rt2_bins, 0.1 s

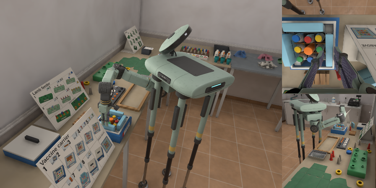R 113 511 123, 0 0 -100, -63 78 0, 30. Base. Camera -791 899 949, 69 -49 -53, -54 -84 7

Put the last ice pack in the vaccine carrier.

0 143 120 134 128 128 115 153 128 128 128
